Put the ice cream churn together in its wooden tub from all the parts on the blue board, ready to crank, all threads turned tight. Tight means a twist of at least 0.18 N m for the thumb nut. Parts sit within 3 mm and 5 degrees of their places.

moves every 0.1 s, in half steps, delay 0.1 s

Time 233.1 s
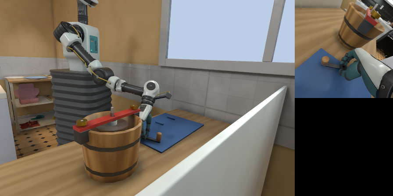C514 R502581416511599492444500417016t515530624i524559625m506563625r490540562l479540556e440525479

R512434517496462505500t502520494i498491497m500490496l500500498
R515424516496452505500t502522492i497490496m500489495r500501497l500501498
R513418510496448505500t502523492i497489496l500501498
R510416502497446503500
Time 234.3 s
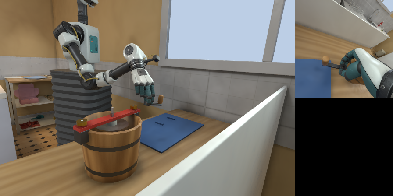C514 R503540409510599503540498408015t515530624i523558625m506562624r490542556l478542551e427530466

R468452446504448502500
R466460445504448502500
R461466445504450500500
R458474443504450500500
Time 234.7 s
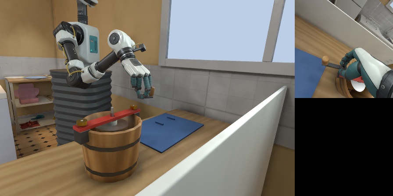C514 R497531398507599508571501429015t515530624i523558625m506562624r490542556l478542551e417524447

R454480442504448502500
R450486440504446502500
R450490442503448499500t501523492r500501500l500500499
R451496449503450497500
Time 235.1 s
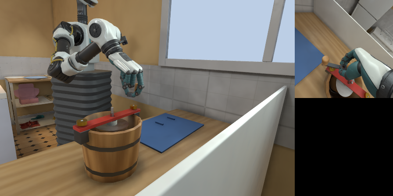C514 R487527385501599512591504459015t515530624i523558625m506562624r490542556l478542551e406513432

R454500455502452495500
R459504464502456495500
R467508472500462496500
R477510483500470496500
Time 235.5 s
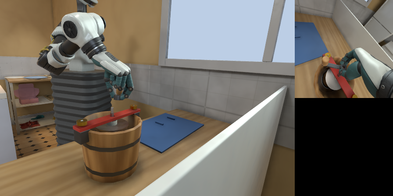C514 R477528374499599514600502495015t514530624i523558625m506562624r490543556l478542551e403502424

R486510492499480497500
R490508498501488498500
R495502502500496500500
hold
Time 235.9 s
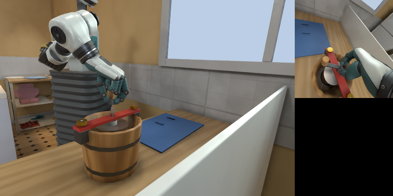C514 R475531372499599514600500508015t514530624i523558625m506562624r490543556l478542551e405500424

hold
hold
R498498504507498499500
R498498505513496500500
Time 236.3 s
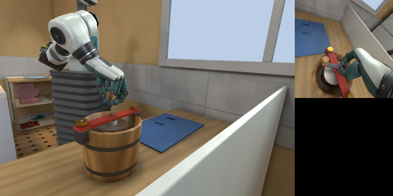C514 R475531372499599514600500508015t514530624i523558625m506562624r490543556l478542551e405500424

R498500505516494499500
R499500508513496500500
R497500507509498500500
R497496507
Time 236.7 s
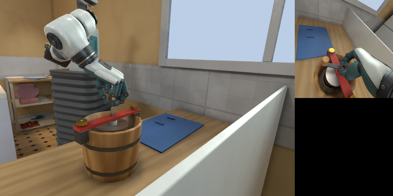C514 R475532373499597524599498511015t514530624i523558625m506562625r490543556l478542551e410496424

hold
hold
hold
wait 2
R497494507
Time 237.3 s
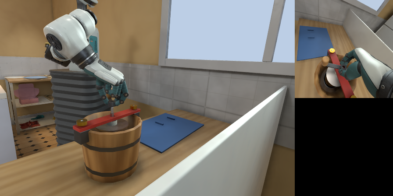C514 R475532373499597525599498511015t514530624i523558625m506562625r490543556l478542551e411495424

hold
hold
hold
R496496505
R497500503
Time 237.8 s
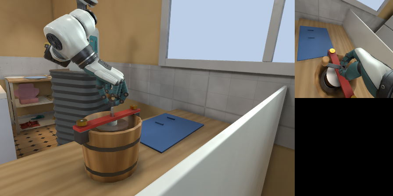C514 R475532373499597525599498511015t514530624i523558625m506562625r490543556l478542551e410495424

R497502503
R498504504
R498506505
R498508505
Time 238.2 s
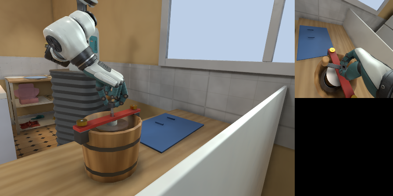C514 R474533373499597525599498511015t514530624i523558625m506562625r490543556l478542551e411495424

R498508505
R498508505
R498506505
R495506506496500498500
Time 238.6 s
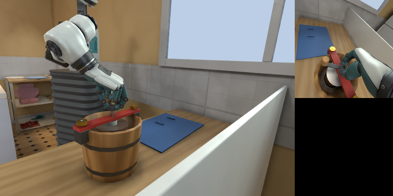C514 R474536373499597525599498511015t514530624i523558625m506562625r490543556l478542551e411496424

R495506506493500497500
R495504506491500496500
R495502506493500497500
hold
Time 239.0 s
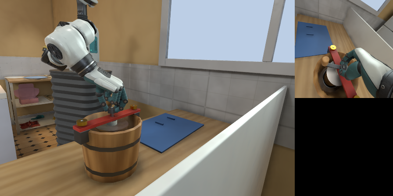C514 R474538373501598521599496512015t514530624i523558625m506562625r490543556l478542551e407499424

R498498505
hold
hold
hold
Rt501517494i499492497m500491496
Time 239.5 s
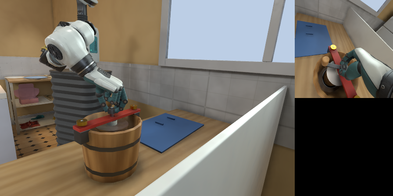C514 R474538373501598520599496512015t514530624i523558625m506562625r490543556l478542551e405501424

R498494505t500506499i500497499m500497499
Rt500499500i500501500m500501500
R498494504t500497500i500503500m500503500
R498484504t500496500i500505500m500505500
